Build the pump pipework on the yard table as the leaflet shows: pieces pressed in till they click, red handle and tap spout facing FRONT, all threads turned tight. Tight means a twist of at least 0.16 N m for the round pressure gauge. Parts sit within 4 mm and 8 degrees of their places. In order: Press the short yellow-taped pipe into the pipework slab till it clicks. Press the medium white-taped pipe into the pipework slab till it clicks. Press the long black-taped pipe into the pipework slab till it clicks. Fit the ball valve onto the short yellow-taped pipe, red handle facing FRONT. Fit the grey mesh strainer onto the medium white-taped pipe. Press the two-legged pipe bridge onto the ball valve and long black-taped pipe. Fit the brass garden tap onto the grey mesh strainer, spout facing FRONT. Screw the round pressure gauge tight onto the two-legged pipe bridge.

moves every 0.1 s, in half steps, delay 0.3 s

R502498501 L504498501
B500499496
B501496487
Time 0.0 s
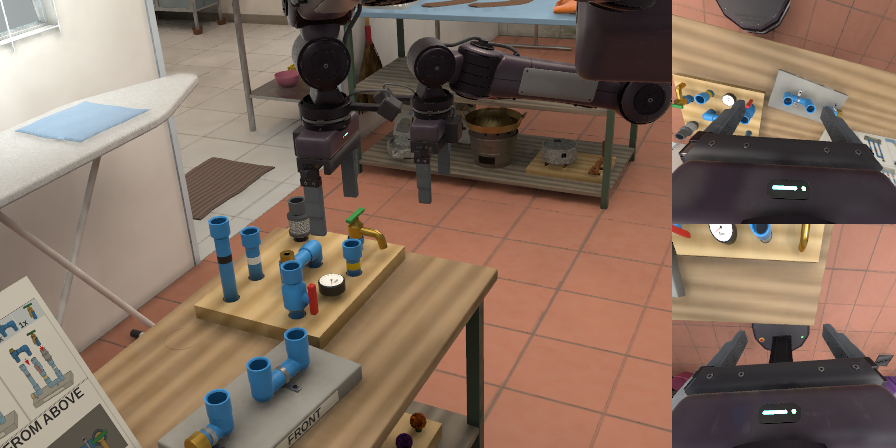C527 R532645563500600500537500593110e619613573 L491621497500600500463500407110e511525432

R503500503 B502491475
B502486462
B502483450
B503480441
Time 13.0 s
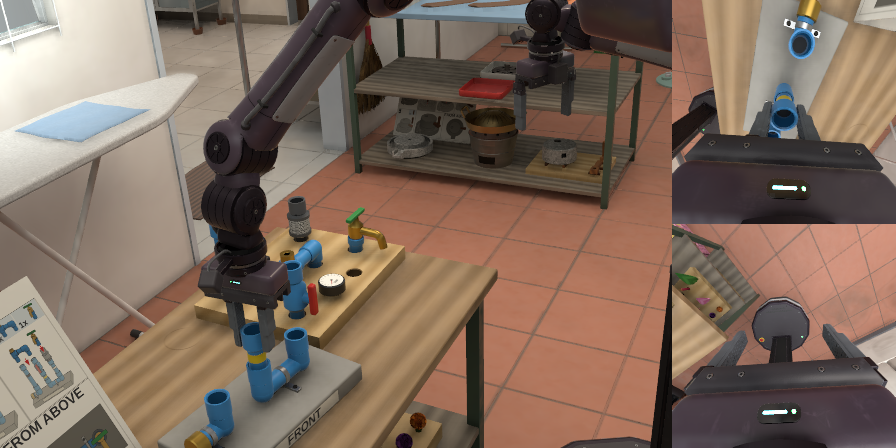C527 R593644630500600500586500551110e669612585 L459663482500600499409500542039e511537483

hold
hold
L504478501
L504458501
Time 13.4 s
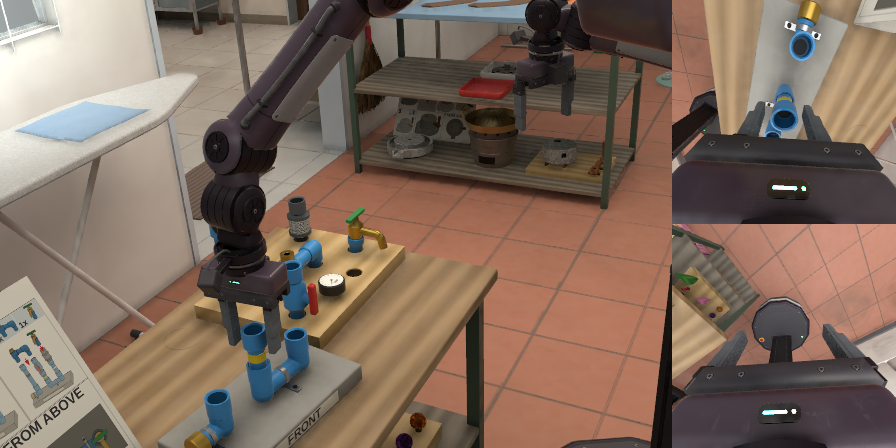C527 R593644630500600500586500551110e669612585 L459663482500600498409501542054e511537483

L510452509
L516454527
L523458554
L528462580500498500500
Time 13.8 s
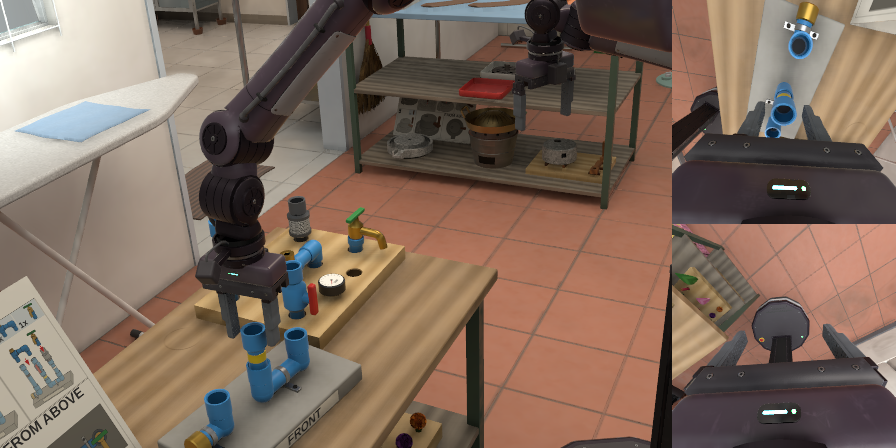C527 R593644630500600500586500551110e669612585 L459657482500600498409500542054e515534479

L528470596502496501500
L524476604502496501500
L517482606501496498500
L511488606501496498500
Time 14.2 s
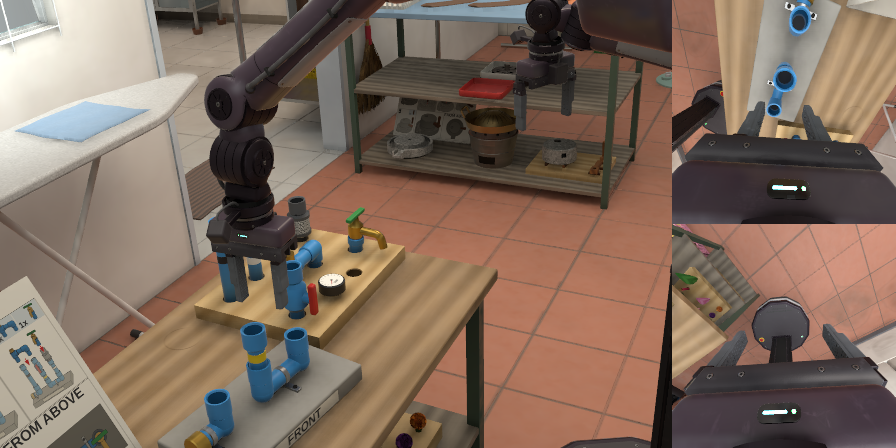C527 R593644630500600500586500551110e669612585 L463649496499600499409500542054e518532476

L505494607502494501500
L498496607502494501500
L490500607500496500500
L484506607500496500500
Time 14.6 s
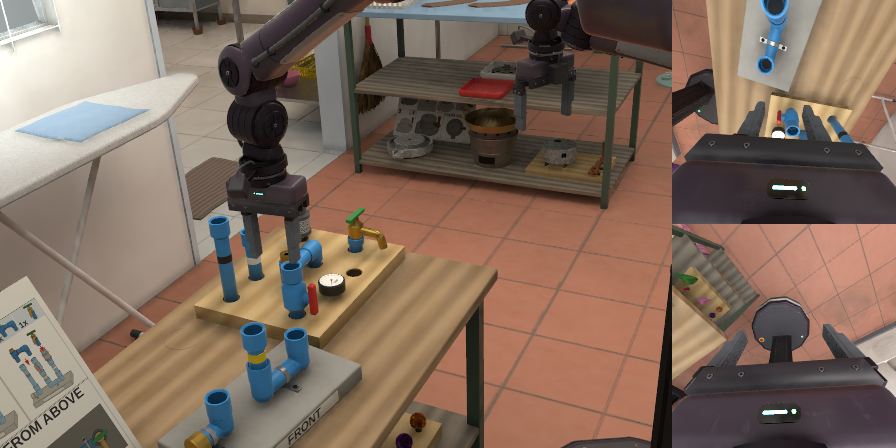C527 R593644630500600500586500551110e669612585 L466646519500600499408500538054e513535482

L479512604500494500500
L473516601502496501500
L468522597502496501500
L463526592
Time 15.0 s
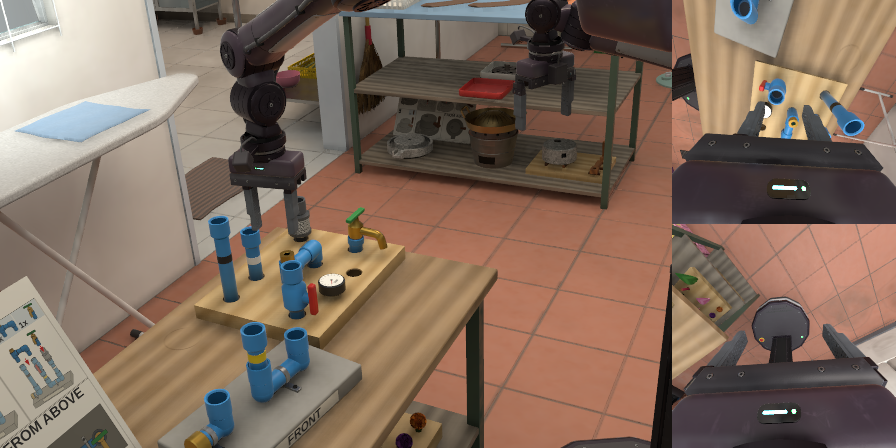C527 R593644630500600500586500551110e669612585 L463647543500600499406500535054e503540497

L459532582499498502500
L461536570499498502500
L473532547
L486524523
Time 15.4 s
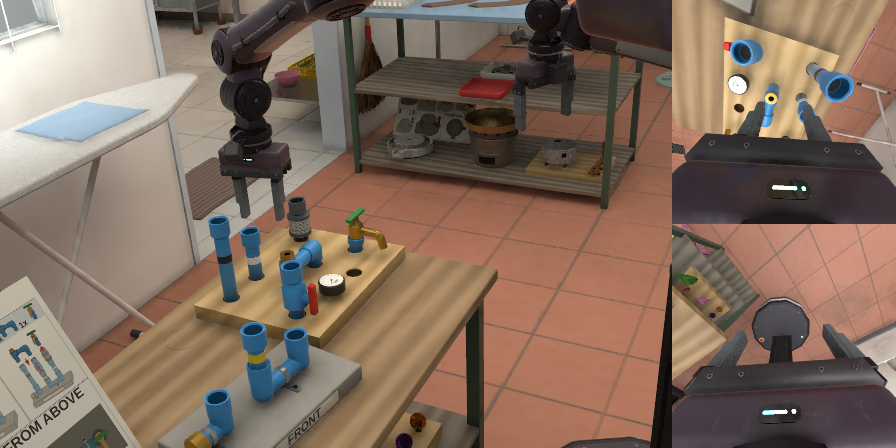C527 R593644630500600500586500551110e669612585 L455653564500600500405500532054e497547519

L495512505
hold
hold
hold
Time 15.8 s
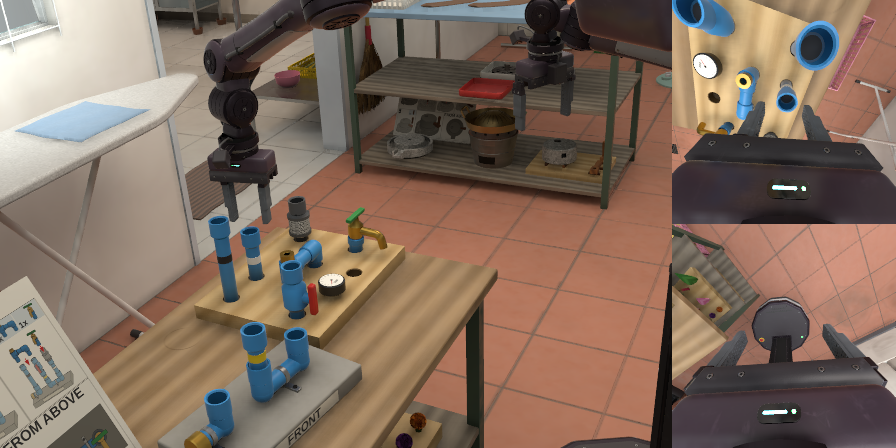C527 R593645630500600500586500551110e670612585 L449660574500600500405500531054e497552531

L500508500
L498522499
L501532498
L502534499
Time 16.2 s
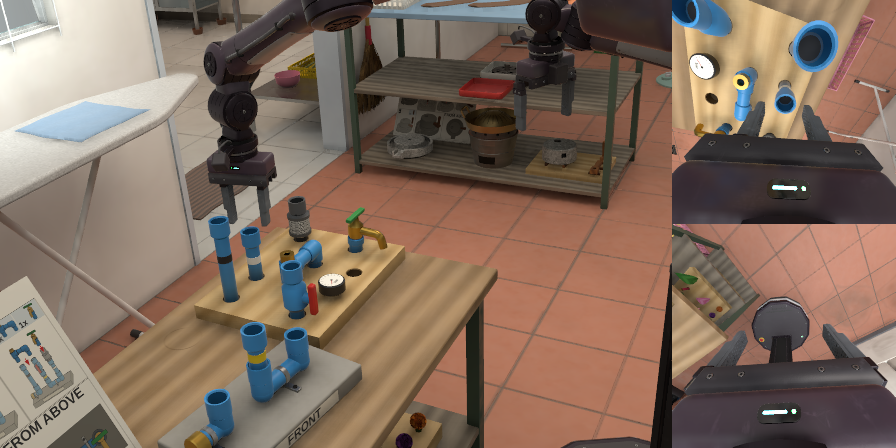C527 R593644630500600500586500551110e669612585 L448660573500600500405500531054e497553531

L504532499
L505526497502500501460
L505516497502500501460
L504508499500500500460
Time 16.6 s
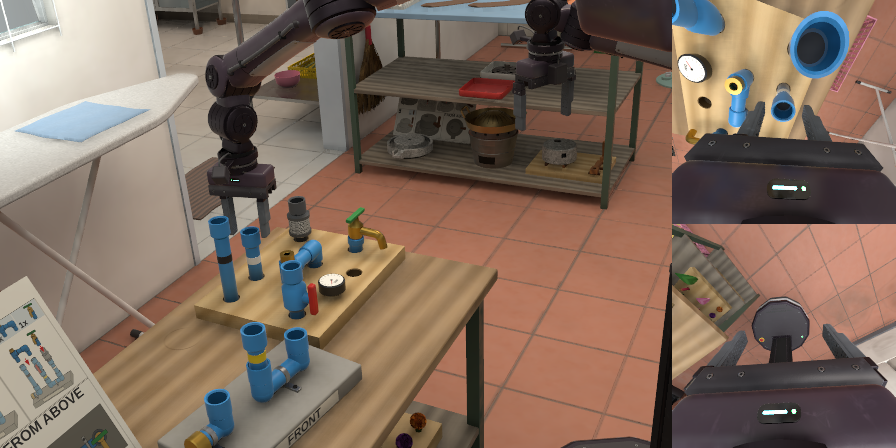C527 R593644630500600500586500551110e669612585 L448668573500600500405500531054e499558536

hold
L504498499500500500462
hold
hold
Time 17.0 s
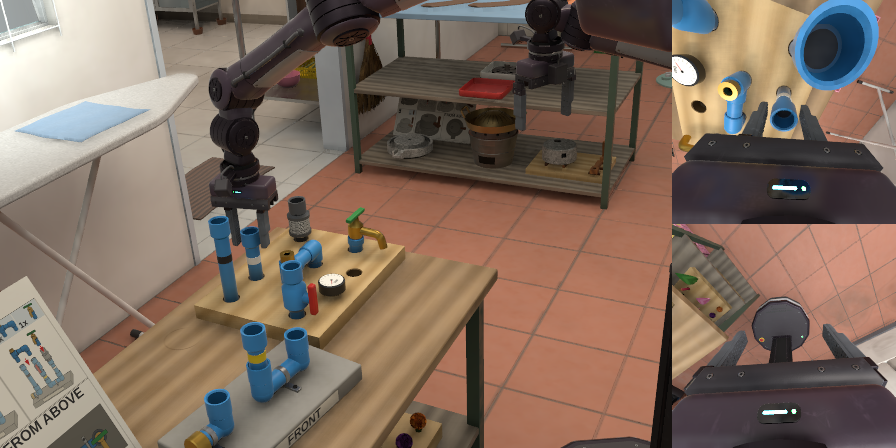C527 R593644630500600500586500551110e669612585 L448671573500600500405500531034e500560538

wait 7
L505496497
hold
hold
hold
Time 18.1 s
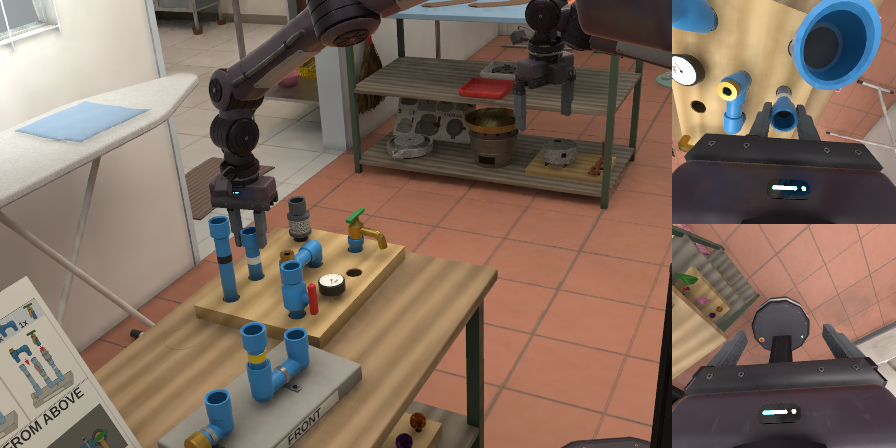C527 R593644630500600500586500551110e669612585 L448671573500600500405500532034e500560537

L504478499
L505456497
L508432486
L512416472
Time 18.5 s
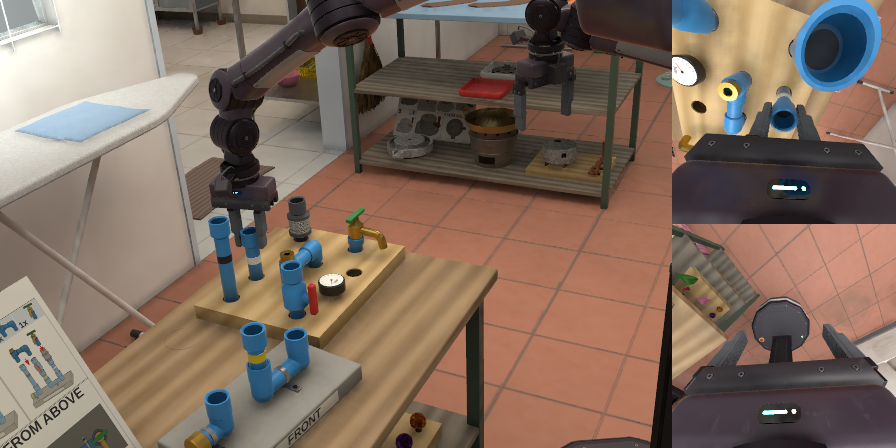C527 R593645630500600500586500551110e669612585 L448670573500600500405500532034e499559536

L517412453500502500500
L523416438500504500500
L528424427500504500500
L529434421501504498500
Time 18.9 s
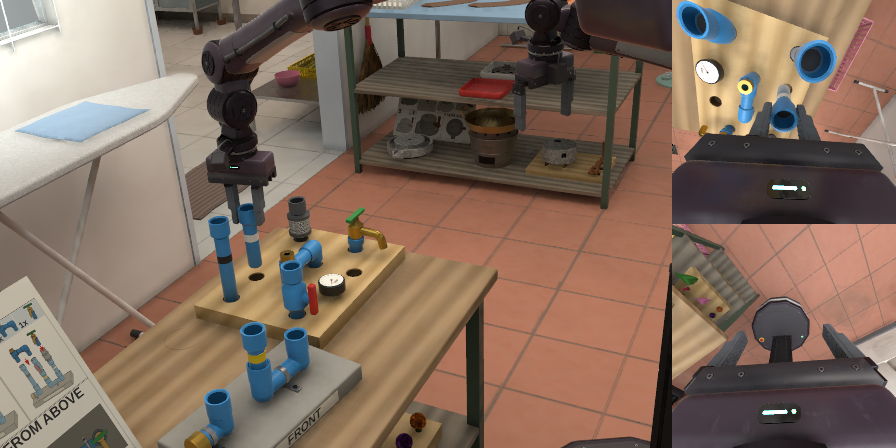C527 R593644630500600500586500551110e669612585 L450653567499600500405499532034e497548521

L529444415499506498500
L530452409498506499500
L531462405500506500500e542480420
L534472402e546488421
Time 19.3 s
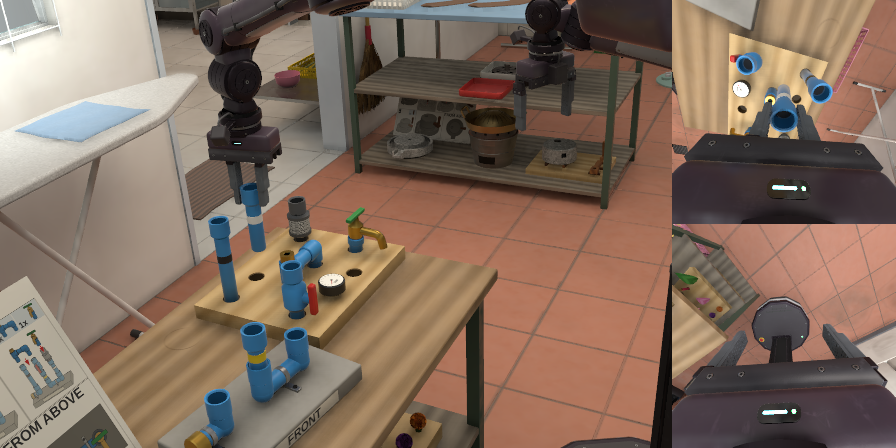C527 R593644630500600500586500551110e669612585 L455639550500600500406500535034e502540500

R502498499 L535482400501504498500e548492428
L535492398500506500500
L535502398500506500500
L535512400
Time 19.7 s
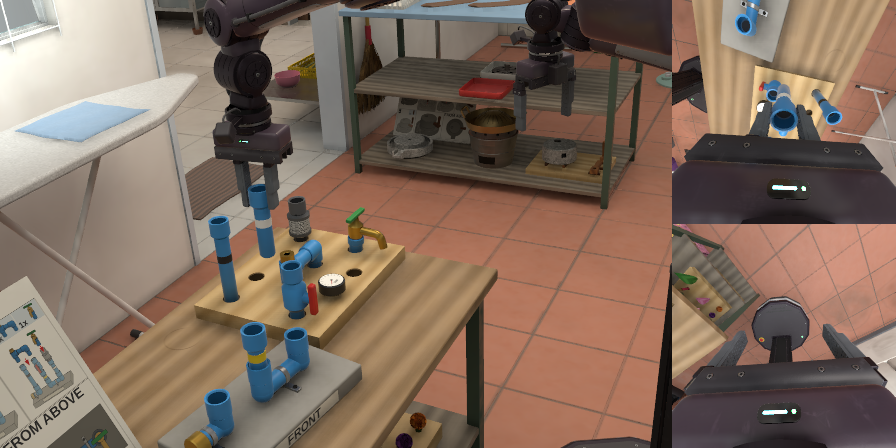C527 R593644630500600500586500551110e669613585 L462633529500600500408500539034e513536482

L530520409500502500500
L527528420e534492474
L519528445500502500500e518500486
L510522470
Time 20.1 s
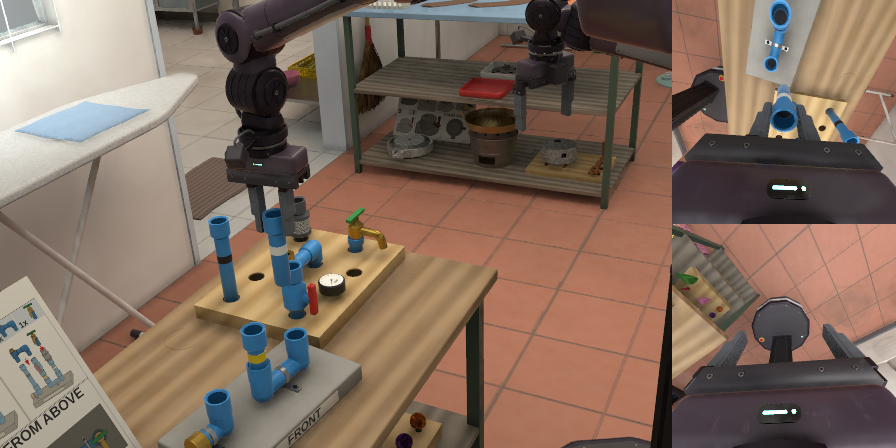C527 R593644630500600500586500551110e669612585 L469635507500600500409500542034e524532470

L505512489
hold
hold
hold
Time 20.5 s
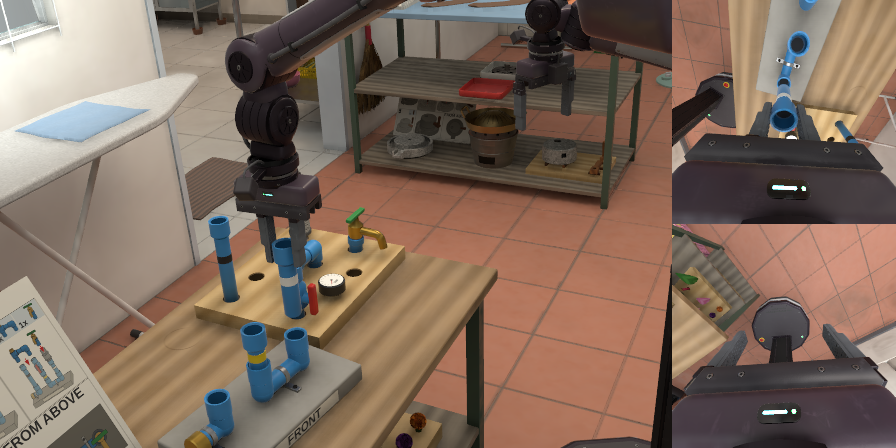C527 R593644630500600500586500551110e669612585 L472641499500600501410500543034e527532468

L502508499
L501520498499500502500
L501526498
L502528501
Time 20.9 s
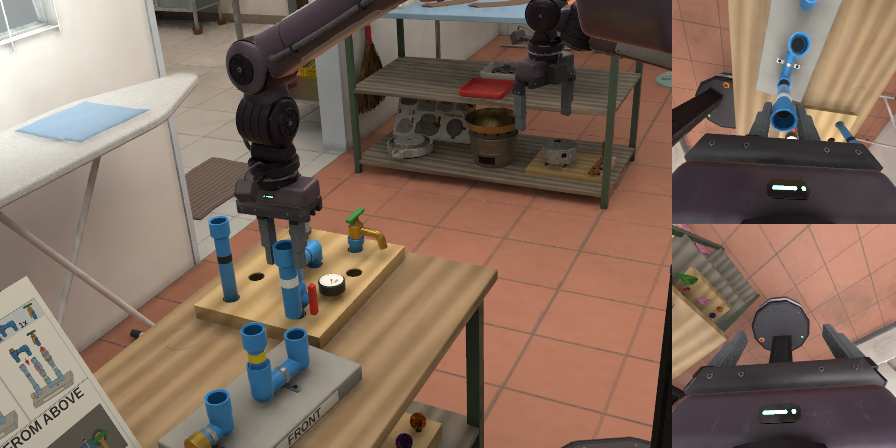C527 R593644630500600500586500551110e669612585 L472641499500600500410500543034e527532469

L502526499
L502522499
L504520499
L504522499
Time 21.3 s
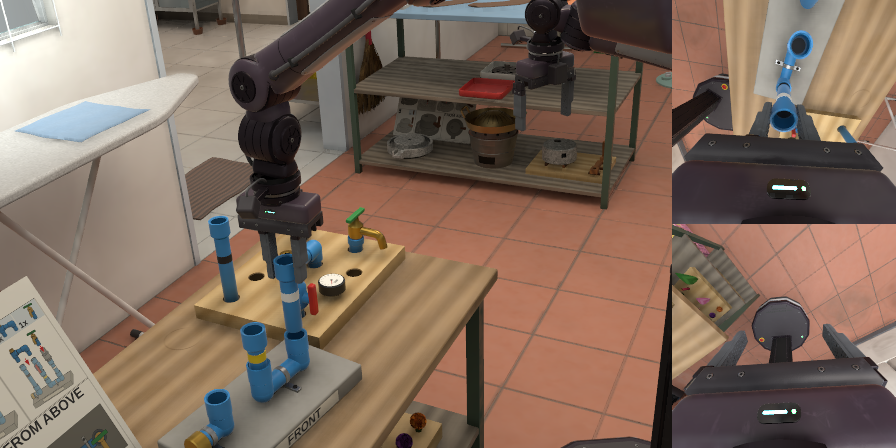C527 R593645630500600500586500551110e669612585 L471648499499600500410499543034e524533471

L502522499
L502520499
L502518499
L502514499
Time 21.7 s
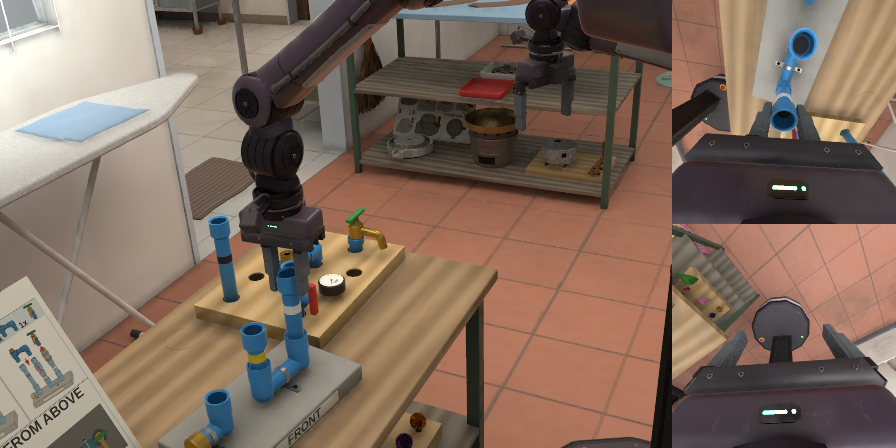C527 R593644630500600500586500551110e669612585 L471653499499600500410499543034e522534472

L502516499e492512506
L501520498
L501522498
hold
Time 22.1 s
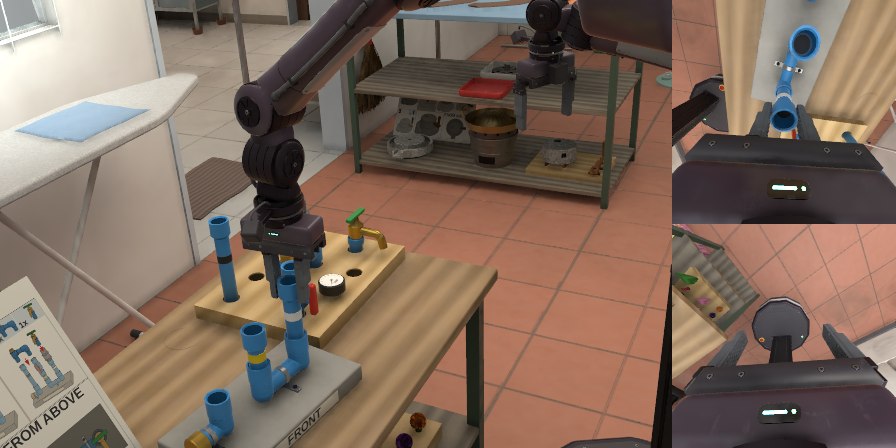C527 R594644630500600500586500551110e669612585 L471655499499600500410499543034e520535474

hold
L502512499
L502502499
L502496499
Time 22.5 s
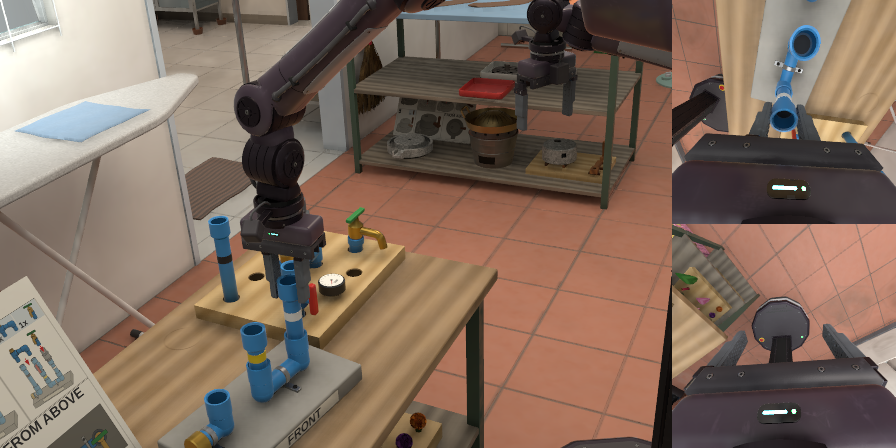C527 R594645630500600500586500551110e669612586 L471655499500600500409499542034e520536474

L502492499
L502490499
hold
hold
